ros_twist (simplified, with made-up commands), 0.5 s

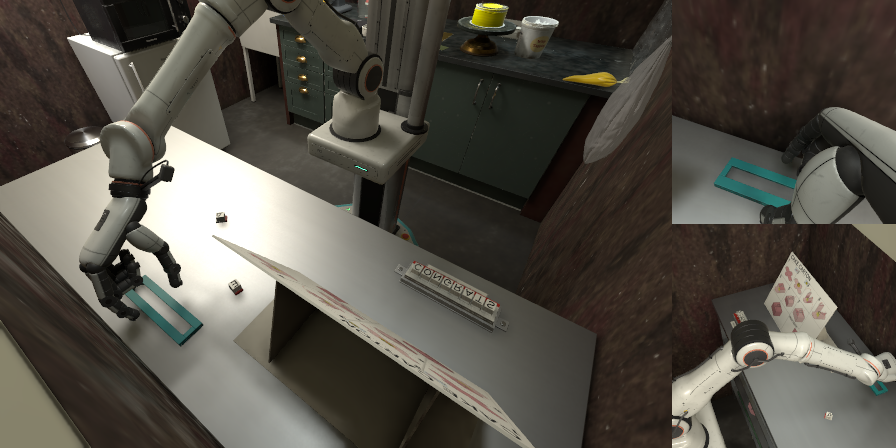R 811 17 46, 3 42 -91, 100 -1 3, 44, tips 21 22 177, 21 111 178, 9 62 106, -14 57 94, -30 55 85. Base. Camera 869 496 585, -57 -40 -72, -58 81 1

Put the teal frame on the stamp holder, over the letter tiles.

twist: {linear: {x: 0.001, y: 0.004, z: -0.012}, angular: {x: 0.00, y: 0.00, z: 0.00}}
gripper: {position: 0.044}
thumb: {thumb_x: 0.000, thumb_y: 0.000, thumb_z: 0.000}
index: {index_x: 0.000, index_y: 0.000, index_z: 0.000}
middle: {middle_x: 0.000, middle_y: 0.000, middle_z: 0.000}
ring: {ring_x: 0.000, ring_y: 0.000, ring_z: 0.000}
little: {little_x: 0.000, little_y: 0.000, little_z: 0.000}
cmd_vel: {linear: {x: 0.000, y: 0.000}, angular: {z: 0.000}}
